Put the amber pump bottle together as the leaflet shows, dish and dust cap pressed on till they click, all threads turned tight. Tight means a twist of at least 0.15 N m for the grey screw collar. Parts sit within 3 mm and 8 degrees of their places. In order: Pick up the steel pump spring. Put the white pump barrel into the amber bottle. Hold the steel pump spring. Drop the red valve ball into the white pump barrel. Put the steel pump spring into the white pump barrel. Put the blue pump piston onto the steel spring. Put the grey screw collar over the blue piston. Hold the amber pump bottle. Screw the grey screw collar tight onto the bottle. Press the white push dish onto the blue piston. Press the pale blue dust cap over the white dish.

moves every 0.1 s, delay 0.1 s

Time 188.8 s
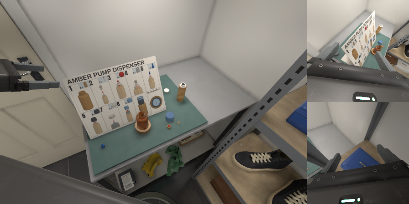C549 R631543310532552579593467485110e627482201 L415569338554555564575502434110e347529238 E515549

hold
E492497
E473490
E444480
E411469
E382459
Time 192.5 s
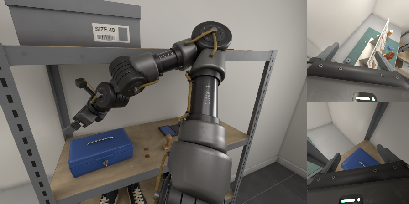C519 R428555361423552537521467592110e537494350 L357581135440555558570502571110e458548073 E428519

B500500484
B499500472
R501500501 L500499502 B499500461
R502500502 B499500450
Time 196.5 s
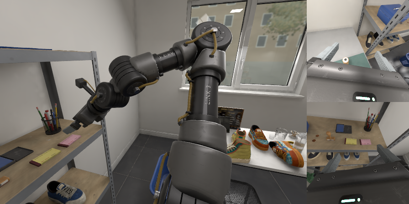C519 R428555361423552537521467592110e537494350 L357580135440555558570502571110e458548073 E428519

R500476500e501478499 L500476500e500479500
R501472500e502476498 L501472500e499478500
R501474500e502477498 L501474500e499478500
R500478500e501478499 L500478500e500479500
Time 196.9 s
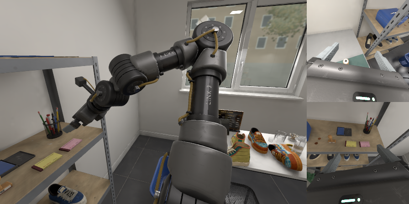C519 R428554361423552537521467592110e537493350 L357579135440555558570502571110e458548073 E428519

R500480500e500479500 L500481500e500479500
R500480500e500479501 L499480500e500479500
R500479500e500479501 L500478500e500478500
R500480500e499479500 L501479500e500479500
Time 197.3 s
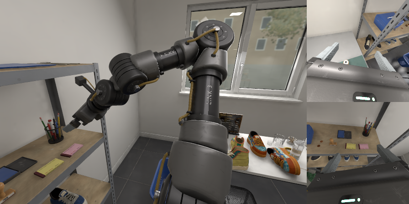C519 R428553361423552537521467592110e538493350 L357579135440555558570502571110e459548073 E428519

R500482500e499480501 L501482500e500479500
R500487500e498482503 L500487500e500481500
R500494501 Le500489500
R500499501
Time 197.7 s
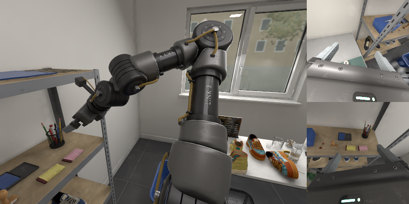C519 R428555361423552537521467592110e537494350 L357580135440555558570502571110e458548073 E428519

hold
hold
L500499500
E502500
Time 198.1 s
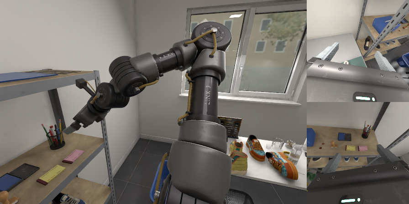C519 R428555361423552537521467592110e537494350 L357581135440555558570502571110e459548073 E428519

E514503
E537509
E566517
E596525
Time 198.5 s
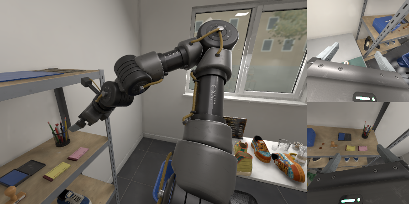C519 R435555365425552541526467591110e543494348 L352581142443555561574502567110e451548075 E431520

E622532
E644537
E659541
E669543
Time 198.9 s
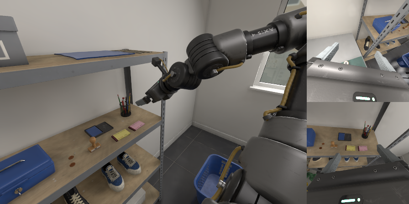C526 R504552379451552570564467569110e593491317 L331578217476555580596502527110e389545114 E458526

E670544
E665542
E653539
E634534
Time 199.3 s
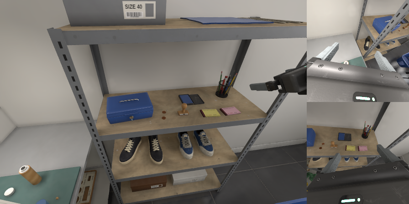C537 R604548340509552585594467510110e630486234 L367573332535555576590502457110e342541216 E499537

E610528
E580521
E548513
hold
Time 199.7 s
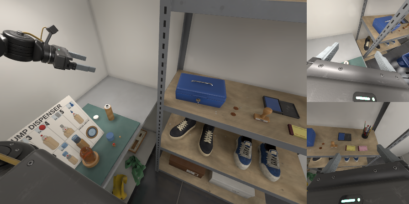C544 R646545275550552569587467463110e617484171 L436570386568555549557502418110e357538297 E528545

hold
hold
hold
hold
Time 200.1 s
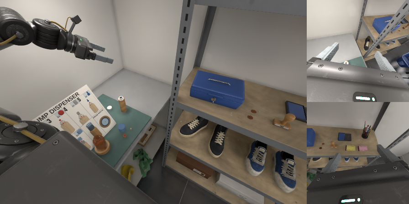C546 R649544264555552565583467456110e611483162 L449570391572555543551502414110e363537309 E533546

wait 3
R501502500
R503505499500499501500
R505509498
R507511498501499502500
R508515498501498502500e518521492
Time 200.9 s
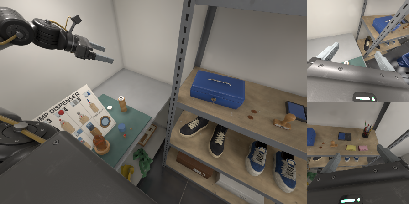C546 R651546263554553565584467456110e614485160 L449570391572555543550502414110e364537308 E533546

R508518498501498502500e522527490
R508522498501498503500e523531490
R508526498500497503500e523535490
R508530498500497503500e524539490
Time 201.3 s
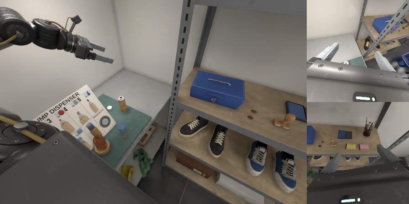C546 R654554263551554567586471458110e622496157 L449570391572555543550502414110e363537309 E533546

R507534499501497504500e524544491
R505538501501496504500e524549492
R502542503501495504500e522553493
R499545504501495504500e521560496
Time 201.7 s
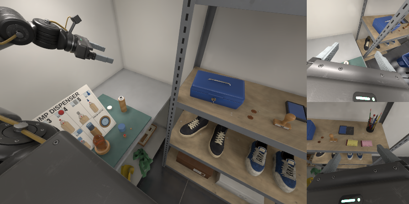C546 R656568263544556570590476463110e632514153 L449570391572555543550502414110e363537309 E533546

R495549506500495505500e519564498
R490551509500494505500e515567500
R485552511500493505500e509568502
R479553514501493505500e506570506
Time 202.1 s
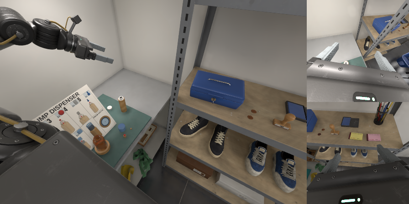C546 R655588265535558574594482470110e640540152 L449570391572555543550502414110e363537309 E533546

R474552516501492505500e501570509
R468551518501492505500
R462551521501491505500
R458546523501490504500e487569519
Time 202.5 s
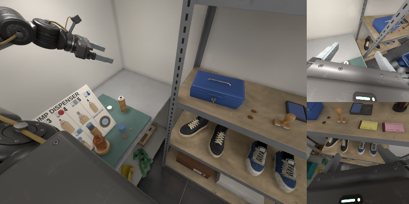C546 R644610272522559578598489481110e640570156 L449570391572555543550502414110e363537309 E533546

R453543525502490504500e481569521
R449538525502490504500e477564523
R446533526502490504500e474559525
R444527527503489504500e471554526
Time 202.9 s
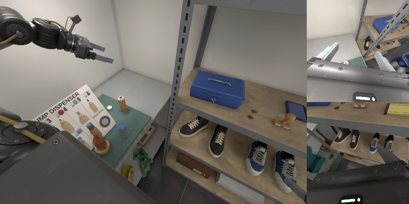C546 R625628282507558581600495495110e633598164 L449570391572555543551502414110e363537309 E533546

R444522526504489503500e469548526
R443518525504490502500e467544526
R444512524504490502500e467539526
R446507523504491502500e467534526
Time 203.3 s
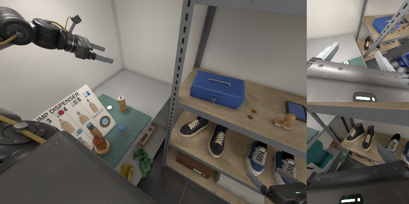C546 R601638293492554584600499510110e620620175 L449570391572555543551502414110e363537308 E533546

R449504521504491502500e468529524
R454500519504492502500e470525523
R458498516504493501500
R463497514504494501500
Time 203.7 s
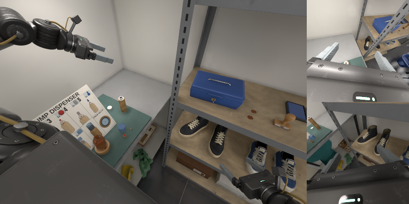C546 R580640302480549585597501523110e607632186 L449570391572555543551502414110e363537308 E533546

R468496512504494501500e478513514
R474496510503495501500e481511512
R481496507502497500500
R487497505502498500500
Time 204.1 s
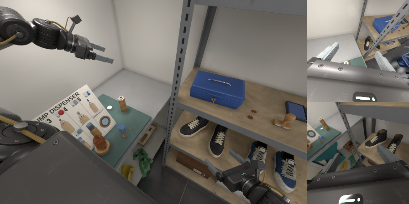C546 R566638307473544585595500530110e598638192 L449570391572555543551502414110e363537308 E533546

R493498502
hold
hold
R500500500 L499500500500500500497
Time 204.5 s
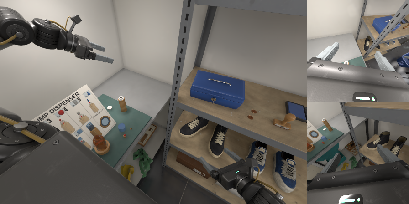C546 R562638309471543586595500532110e595639194 L449570391572555543551502414110e363537308 E533546

L495503500500501501500
L488506501499501502489
L477512502498502504500
L466518503497504505488
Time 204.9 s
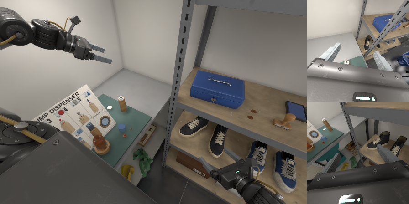C546 R562638309471543586595500532110e595639194 L447571391571556542550502413097e363537308 E533546

L457523504497505506500
L453526505496505507489
L452526505496505508500
L452527505496505508488
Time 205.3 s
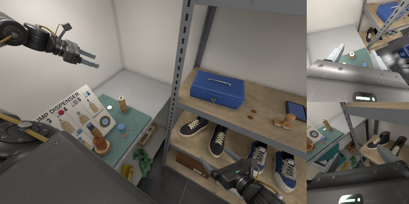C546 R562638309471543586595500532110e595639194 L430580393569563535544502410074e363534306 E533546

L453526504496505508500
L453526504496505508489
L453527504496505508500
L454529504496505508493
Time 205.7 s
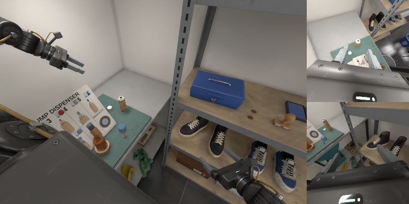C546 R562638309471543586595500532110e595639194 L410591394564572526537501407050e365531310 E533546

L460533502497504507500
L467537501498503506496
L475543498498502505500
L480548496499501505500
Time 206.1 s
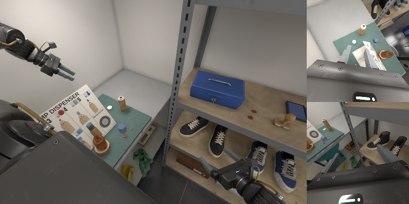C546 R562638309471543586595500532110e595639194 L393604395558579519531500405039e370532318 E533546

L484552495499500504500
L486552494499499503497
L487552491499500503500
L488550489
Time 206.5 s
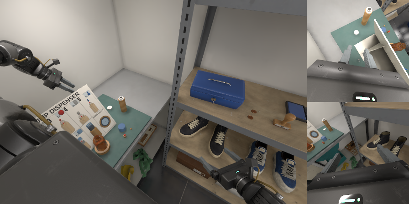C546 R562638309471543586595500532110e595639194 L386625393554582517530500405036e370542322 E533546

L489549486
L490548482500499501500
L490548479
L490546479
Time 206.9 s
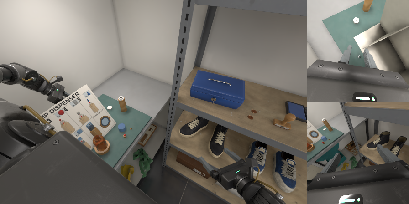C546 R562638309471543586595500532110e595639194 L381646387553583516530500405036e370551322 E533546

L493544482
L494539487
L497529493
L499519497
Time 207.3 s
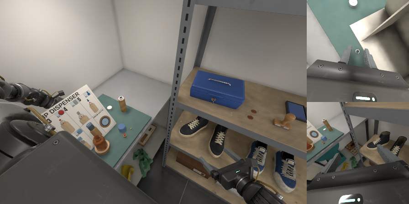C546 R562638309471543586595500532110e595639194 L378664380553583516530500405036e371561323 E533546

L500509500
hold
hold
hold
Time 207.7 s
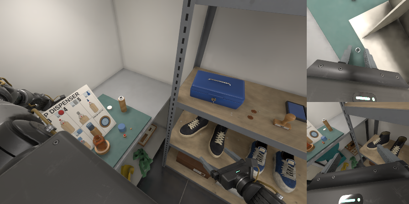C546 R562638309471543586595500532110e595639194 L377670380552584516530500405036e372566324 E533546

hold
L503507500
L506513499
L506514499
L503511500
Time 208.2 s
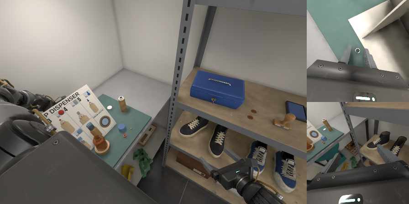C546 R562638309471543586595500532110e595639194 L379672379552584516530500405036e373568324 E533546

L501506500
hold
hold
L500500500500500500471
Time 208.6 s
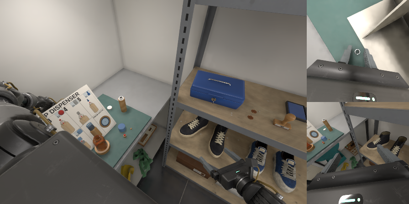C546 R562638309471543586595500532110e595639194 L379675379552584517530500405036e374571324 E533546

L500500500
hold
hold
hold
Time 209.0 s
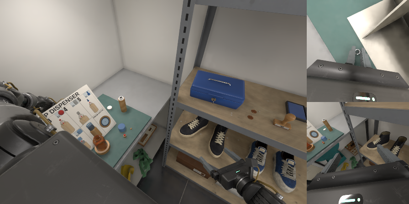C546 R562638309471543586595500532110e595639194 L379675379552584517530500405015e374571324 E533546

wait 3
L500493500
L500485500
L500473502
L502463505
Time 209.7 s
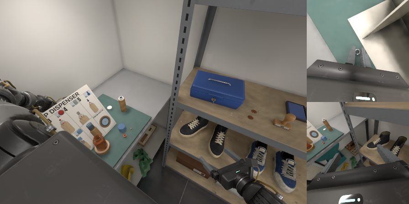C546 R562638309471543586595500532110e595639194 L379673379552584517530500405015e373568324 E533546

L503454511
L505450516
L505449518
L506449518
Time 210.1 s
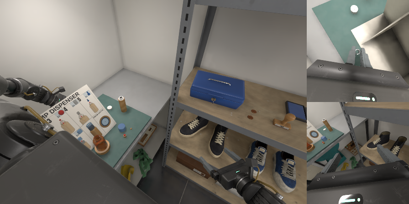C546 R562638309471542586595500532110e595639194 L380655384552584517531500405015e370555323 E533546

L506447516
L507447512e500482498
L508447508
L509446505
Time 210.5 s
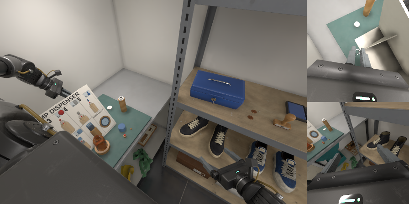C546 R562638309471543586595500532110e595639194 L383633391552584517531500405015e370546321 E533546

L509447503
L511448503
L515453500
L520459496
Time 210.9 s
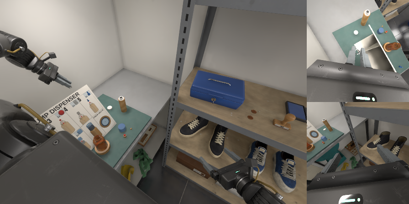C546 R562638309471543586595500532110e595639194 L387611393552584517530500405015e370534319 E533546

L528472489
L535482483
L542492477
L546498474e488505479
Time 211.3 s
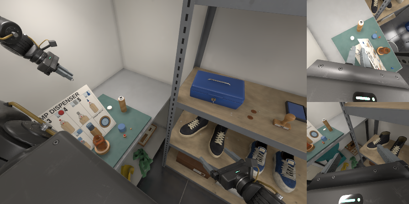C546 R562638309471543586595500532110e595639194 L398598389552584517530500405015e368527312 E533546

L547503473e490507483
L547505472500501499500e493507488
L546507471
L545509470
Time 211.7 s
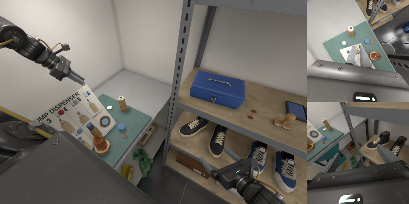C546 R562637309471543586595500532110e595639194 L417599378552584517530500405015e364529305 E533546

L545512470
L544512471
L541513472
L536512475
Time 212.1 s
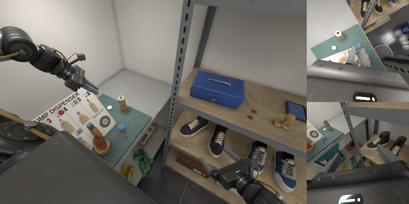C546 R562638309471543586595500532110e595639194 L436603365552584517530500405015e363531304 E533546

L527509482
L517505488
L508502494
hold
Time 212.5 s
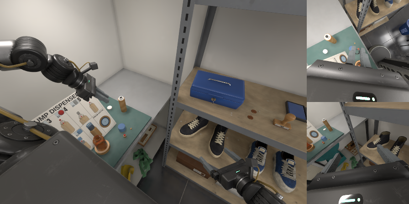C546 R562638309471543586595500532110e595639194 L448607357553583516530500405015e364534308 E533546

hold
hold
B500500502
B500500510
B500500522
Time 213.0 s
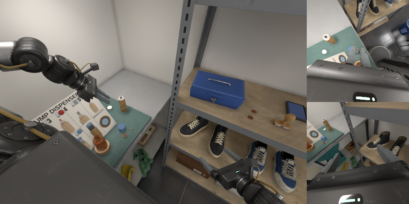C546 R562638309471543586595500532110e595639194 L448607357553583516530500405015e364534308 E533546

L499500499 B500500533
L498500499 B500500543
B500500553
R499500501500499500500 B500500562
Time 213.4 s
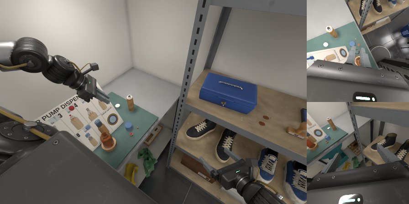C546 R562638309471543586595500532110e595639194 L448607357553583516530500404015e364534308 E533546

L499500500500499500500 B500500568
B501500574
L499500499 B501500579
B501500581
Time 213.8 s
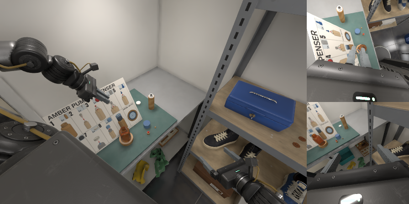C546 R562638309470542585594500533110e595639195 L448607357552583517530500405015e364534308 E533546

B501500582
B501500581
B500500578
B501500574
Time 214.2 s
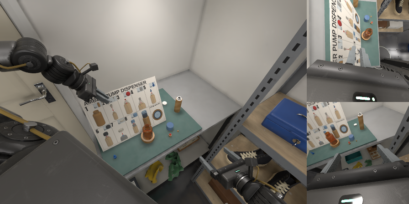C546 R562638309470543585594500533110e595639194 L448607357553583517530500405015e364534308 E533546

B501500568
B501500561
B500500554
L501499500 B501500543
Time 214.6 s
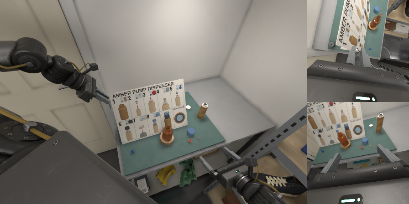C546 R562638309470543585594500533110e595639194 L448607357553583517530500405015e364534308 E533546

B501500532
R501500499 B501499521
L502500501 B500499510
R502500499500501500500 L502500500
